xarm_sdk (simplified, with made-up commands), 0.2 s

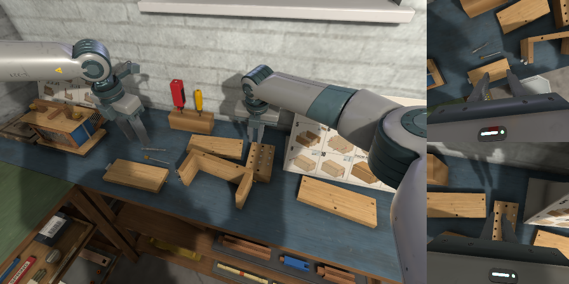R 784 -22 107, 22 -3 -97, -3 -100 2, 19. L 603 318 196, 13 -2 -99, -18 -98 0, 50. Base. Camera 226 -61 636, 67 24 -70, 30 -95 -4
right.set_servo_cartesian([783.9, -21.8, 107.3, 178.9, -13.0, -1.4])
right.set_gripper_position(123)
left.set_servo_cartesian([603.1, 318.1, 195.6, 179.9, -7.3, -10.5])
left.set_gripper_position(329)
base.move(0.0, 0.0, 0.0)

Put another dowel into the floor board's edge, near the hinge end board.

right.set_servo_cartesian([811.5, -22.0, 89.3, 179.7, -8.4, -0.5])
left.set_servo_cartesian([602.8, 318.1, 195.3, 179.9, -7.3, -10.5])
